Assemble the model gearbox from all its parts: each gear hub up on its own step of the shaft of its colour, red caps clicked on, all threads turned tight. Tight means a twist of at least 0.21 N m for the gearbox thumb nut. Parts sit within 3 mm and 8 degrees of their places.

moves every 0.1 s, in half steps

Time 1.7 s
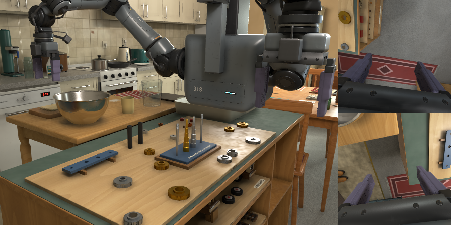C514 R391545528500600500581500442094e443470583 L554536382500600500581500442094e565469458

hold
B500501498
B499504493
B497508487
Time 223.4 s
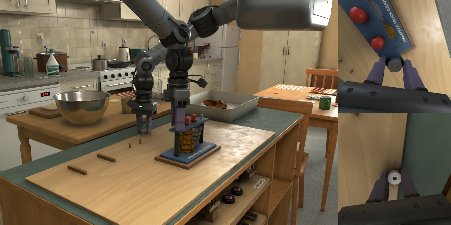C514 R476606563500600500406500535029e536492559 L508578489500600500523500403040e459461459

hold
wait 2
R500490500 L500488500
R504476498 L497474498
R515460490500494500500 L482462492
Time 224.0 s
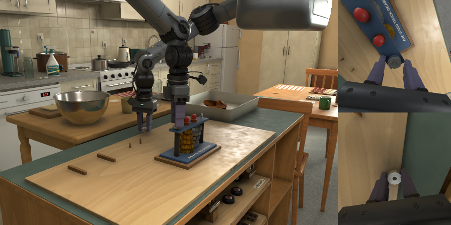C514 R477602563500600500406500535029e536490561 L508574489500600500523500403040e459459459

R532448477500486500500 L465458484
R552444463500478500500 L443462474e472474428
R570450451498472499500 L427470467e466484404
R580456442498468499500 L422476464e469498394
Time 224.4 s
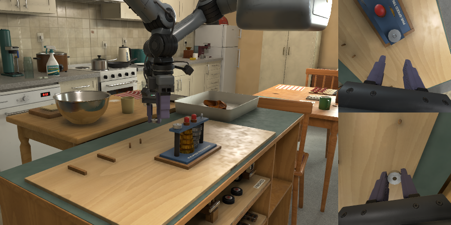C514 R489591554499600500401499517029e543478576 L494566483500600500523500403040e453452443

R583456442499466497500 L427480467e477504401
R585458441499464497500 L446488473
R585458441498464499500 L465492484
R586458444499464497500 L483498493
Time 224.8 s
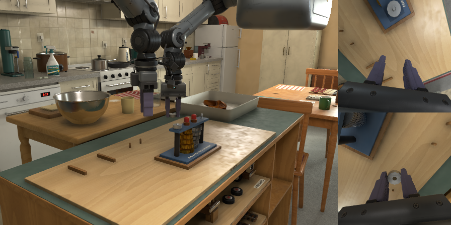C514 R508581541499600500400499490029e549470583 L484563478500600500523500403040e450452427

R583456442501464498500
R580458442500464500500
R578462446498466499500
R564468458499474497500
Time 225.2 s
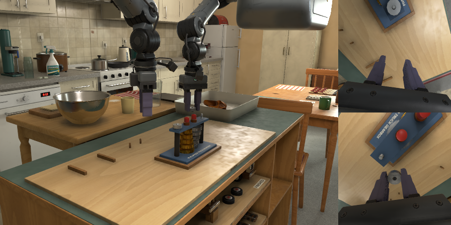C514 R523573530499600500406499467029e551464586 L483563478500600500523500403040e450452427

R544476468499484497500
R524486482500492500500
R511494493500496500500
R504500498
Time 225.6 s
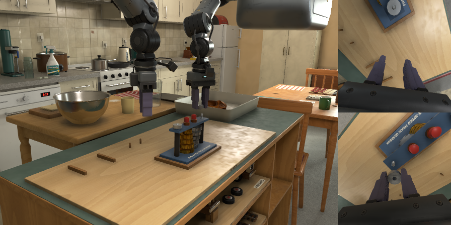C514 R530569525500600500409500459029e551462585 L483563478500600500523500403040e450452427

hold
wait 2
R501500494
R504500489
R507502483
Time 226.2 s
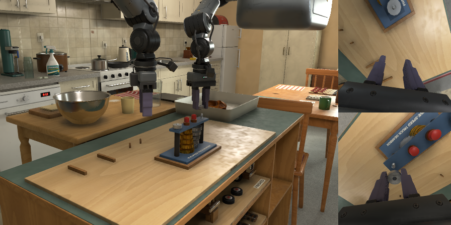C514 R530570524500600500409500459029e550463584 L483563478500600500523500403040e450452427

R507506483
R505510487
R504514493
R501516498
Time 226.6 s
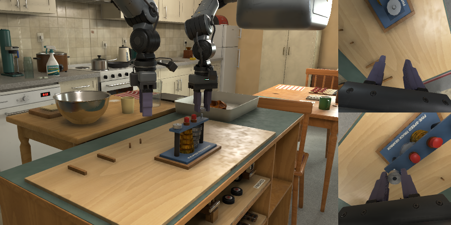C514 R532572521500600500409500459029e548465583 L483563478500600500523500403040e450452427

R500516500
R500516500
R500516500
R500512500
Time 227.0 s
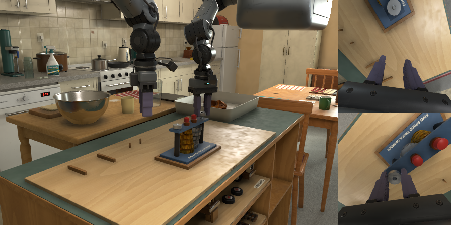C514 R532575521500600500409500459029e548468582 L483563478500600500523500403040e450452427

R500506500
R500502500
R500504500500508500500
R500504500500546500500
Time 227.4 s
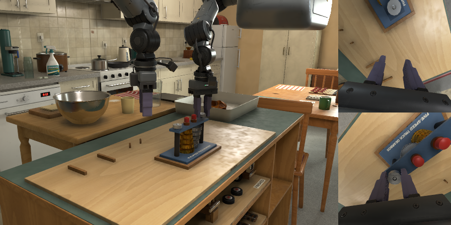C514 R532576521500600500409500460029e548469582 L483563478500600500523500403040e450452427

R500504500500586500500e507516504
R500502500500604500500
R500502500500608500500
R500502500500610500500
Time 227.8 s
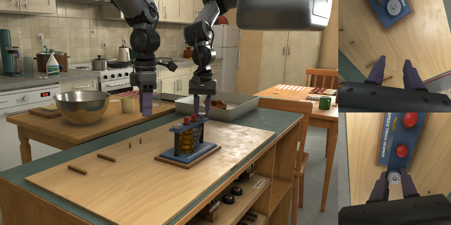C514 R531576521500600500405500532029e550473584 L483563478500600500523500403040e450452427

R500502500500608500500
R503502499500608500500 L500500500
R503502499500608500500
R503502499500608500500e509518501
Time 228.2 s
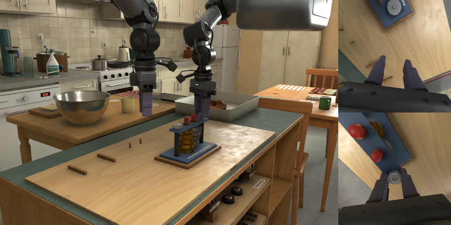C514 R531576521500600500459500591029e553478585 L483563478500600500523500403040e450452427

R503502499500608500500e503506499
R503502499500608500500e495494497
R504502498500608500500
R504502498500608500500e504512500
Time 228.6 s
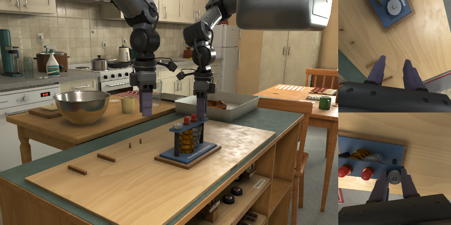C514 R531576522500600500539500592029e554479585 L483563478500600500523500403040e450452427

R502502497500608500500e495496497
R502502497498608499500e495494497
R502502497498608499500
R502502497498608499500e498498499
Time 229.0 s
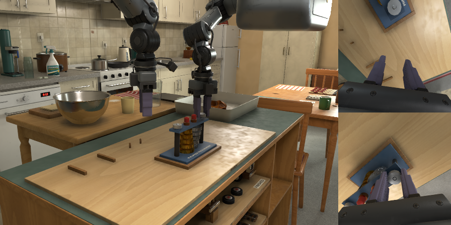C514 R531576522500600500594500534029e554479585 L483563478500600500523500403040e450452427

R502502497498608499500e495492497
R500502496500608500500
R500500496500608500500e500504500
R500500496497608501500e498492499
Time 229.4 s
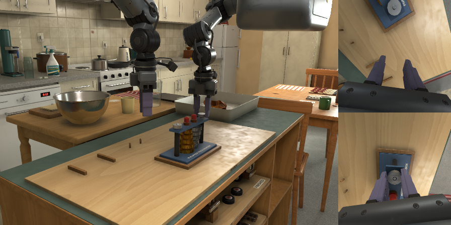C514 R532576522500600501589500454029e553479585 L483563478500600500523500403040e450452427

R499500497499608502500
R499500497499608502500e506510501
R499500497499608502500e497494498
R499500497500608500500
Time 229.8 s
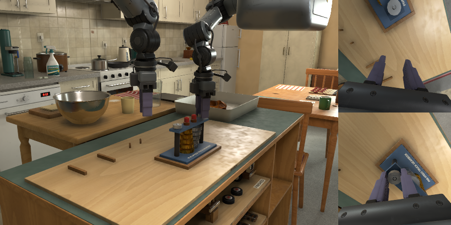C514 R532576521500600500527500404029e553478585 L483563478500600500523500403040e450452427

R499500497500600500510e505510503
R498500499499562502508
hold
R500500500500502500500
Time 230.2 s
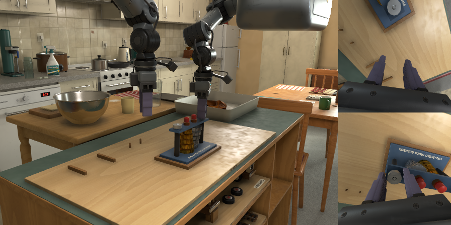C514 R532576521500600500479500402038e554480585 L483563478500600500523500403040e450452427

R500500500500492500500
R500500500500454500500
R500500500500412500500
R500500500500394500500e487478495
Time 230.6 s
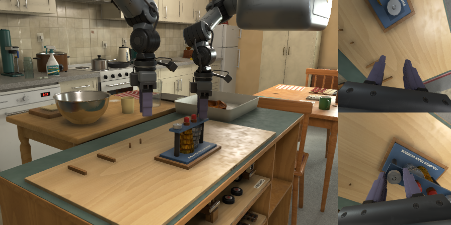C514 R532576521500600500514500401037e553479585 L483563478500600500523500403040e450452427

R500500500500392500500
R499500502500392500500
R500500500500392500500e486476492
R500500500500390500500
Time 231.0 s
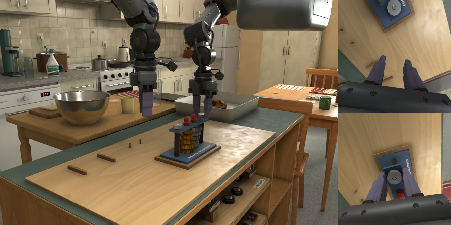C514 R532576521500600500582500443037e551473584 L483563478500600500523500403040e450452427

R500500500500390500500
R500500500500392500500e486476492
R500500500500392500500
R500500500500392500500
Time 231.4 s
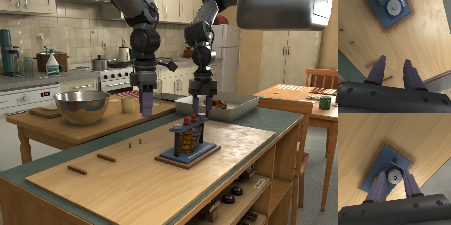C514 R532576521500600500599500513037e548468582 L483563478500600500523500403040e450452427

R500500500500392500500e485474489
R500498500500390500500
R500498500500390500500
R503500499500392500500
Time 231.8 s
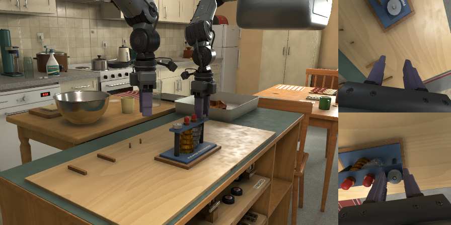C514 R532576521500600500548500588037e545463580 L483563478500600500523500403040e450452427

R500500500500392500500e495492497
R498500499500390500500
R500500500500390500500e501500503
R499500502500390500500e504504505
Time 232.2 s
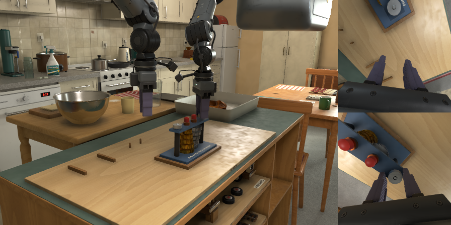C514 R532576521500600500467500594037e544462579 L483563478500600500523500403040e450452427

R500502500500392500500
R501500498500392500500e499500502
R500498500500390500500
R502500501500392500500e498494499
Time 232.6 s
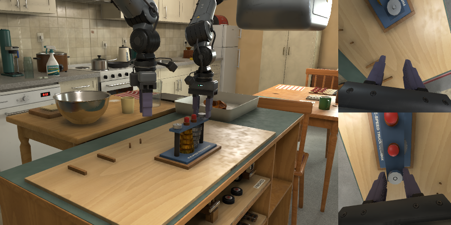C514 R532576521500600500408500539037e543461578 L483563478500600500523500403040e450452427

R497500501500392500500e502504504
R500502500501390498500
R500500500501398498479
R500498500500436500500
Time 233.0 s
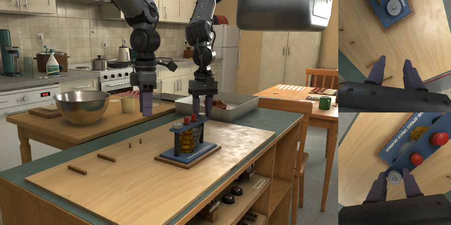C514 R532576521500600500409500459037e542460577 L483563478500600500523500403040e450452427

R500500500500476500500
hold
hold
hold
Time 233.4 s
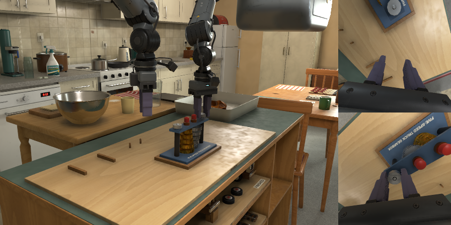C514 R532576521500600501414500450029e542459577 L483563478500600500523500403040e450452427

R500500500
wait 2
R500500500500546500500
R500500500500592500500
R500500500499606502500
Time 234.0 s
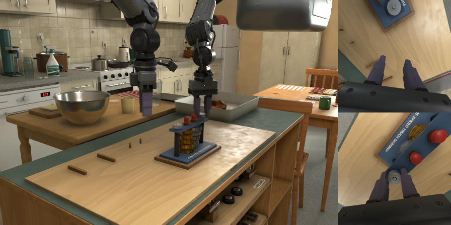C514 R532576521500600500402500482029e543462578 L483563478500600500523500403040e450452427

R500500500499606502500
R500500500500608500500
R500500500500608500500
R500500500500608500500e514520513
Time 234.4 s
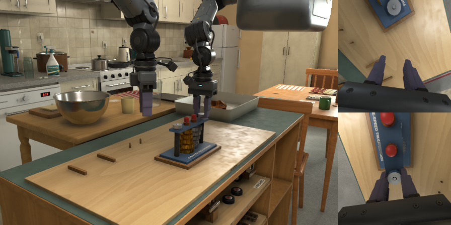C514 R531576521500600500420500560029e547468582 L483563478500600500523500403040e450452427

R503500499500608500500
R503500499500608500500
R503500499500608500500
R503500499500608500500e510518506
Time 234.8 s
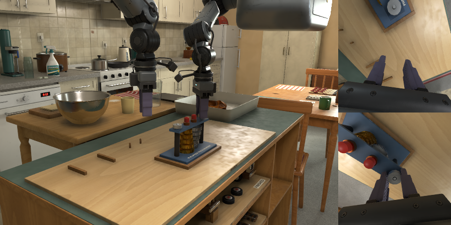C514 R531576521500600500490500600029e550473584 L483563478500600500523500403040e450452427

R501500498500608500500
R501500498500608500500
R501500498500608500500
R501500498500608500500e510518503
